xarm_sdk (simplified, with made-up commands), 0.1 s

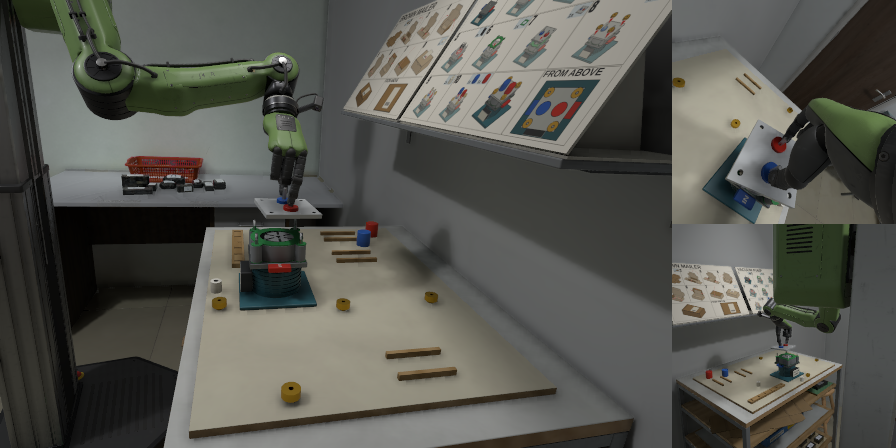R 421 -483 1018, -7 2 -100, -8 -100 -2, 31, tips 15 16 124, 15 78 125, 6 45 63, -10 43 56. Base. Camera 209 -1178 1193, 39 87 -30, 92 -39 7
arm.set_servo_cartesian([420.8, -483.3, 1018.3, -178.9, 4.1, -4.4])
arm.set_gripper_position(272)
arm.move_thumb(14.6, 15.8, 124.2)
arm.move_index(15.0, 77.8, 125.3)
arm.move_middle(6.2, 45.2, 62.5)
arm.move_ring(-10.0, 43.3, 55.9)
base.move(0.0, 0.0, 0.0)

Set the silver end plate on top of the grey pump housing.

arm.set_servo_cartesian([408.1, -487.2, 1013.0, -179.8, 1.7, -9.9])
arm.set_gripper_position(139)
arm.move_thumb(15.9, 36.7, 120.3)
arm.move_index(17.4, 57.8, 121.3)
arm.move_middle(6.3, 45.2, 62.4)
arm.move_ring(-10.0, 43.4, 56.0)
